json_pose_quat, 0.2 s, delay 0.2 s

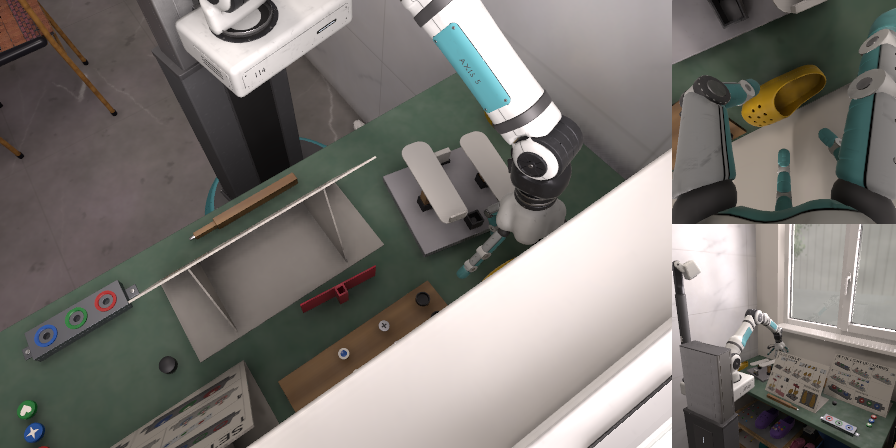R 764 44 110, 23 -2 -97, 97 -7 23, 97, tips 0 -57 146, 112 -36 130, 33 46 147, -33 46 147, -111 -36 131. Camera 800 -388 867, -36 28 -89, 68 73 -5
{"arm": {"position": [0.764, 0.044, 0.110], "rotation": [0.085, 0.726, 0.678, 0.078], "gripper": 0.097, "thumb": [0.000, -0.057, 0.146], "index": [0.112, -0.036, 0.130], "middle": [0.033, 0.046, 0.147], "ring": [-0.033, 0.046, 0.147], "little": [-0.111, -0.036, 0.131]}}

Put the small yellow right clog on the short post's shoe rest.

{"arm": {"position": [0.773, 0.029, 0.099], "rotation": [0.079, 0.748, 0.656, 0.071], "gripper": 0.098, "index": [0.114, -0.037, 0.128], "middle": [0.034, 0.046, 0.147], "little": [-0.114, -0.037, 0.128]}}
